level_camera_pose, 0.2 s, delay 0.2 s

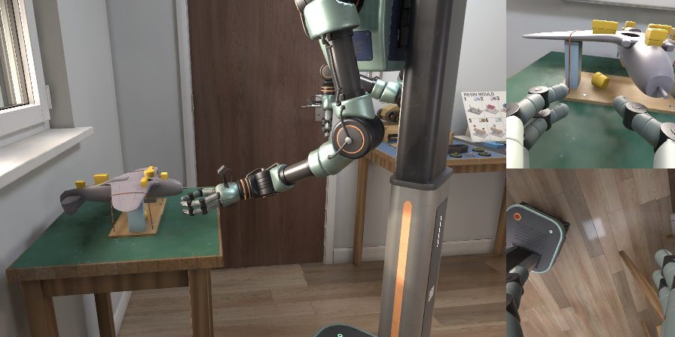R 295 260 1509, 0 100 0, 19 0 98, 126, tips 0 -75 145, 12 74 147, -12 75 147. L -189 366 985, -97 16 -20, -21 -3 98, 46, tips 0 32 145, 12 -31 146, -12 -31 146. Base. Camera 428, 0 26 96, 100 1 0
R574565627500600500519500598126t500500500i500500500m500500500 L453592496403516480479497598046t500500500i500500500m500500500 B500500500

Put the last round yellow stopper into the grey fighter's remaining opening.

Rt500501500i500499500 L445598497404508475475504597046
